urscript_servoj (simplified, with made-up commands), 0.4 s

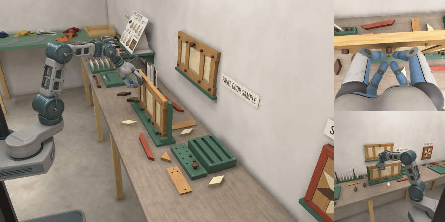R joints -42 7 16 92 25 39 147, 663 312 224, 58 2 -82, -56 -72 -41, 20, tips 0 -24 157, 25 0 156, 0 15 153, -16 0 153. Torso joints 594. Base. Camera 390 -1197 888, 26 84 -49, 96 -28 2
servoj([-0.7343, 0.1136, 0.2715, 1.6078, 0.4301, 0.6865, 2.5742])
rq_move(223)
set_thumb([0.000, -0.024, 0.157])
set_index([0.025, 0.000, 0.156])
set_middle([0.000, 0.015, 0.153])
set_ring([-0.016, 0.000, 0.153])
set_torso([0.594])
set_base([0.000, 0.000, 0.0000])

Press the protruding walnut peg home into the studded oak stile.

servoj([-0.7391, 0.1133, 0.2585, 1.6222, 0.4340, 0.6878, 2.5763])
rq_move(202)
set_thumb([0.000, -0.027, 0.157])
set_index([0.027, 0.000, 0.157])
set_middle([0.000, 0.026, 0.157])
set_ring([-0.026, 0.000, 0.157])
set_base([0.000, 0.000, 0.0003])
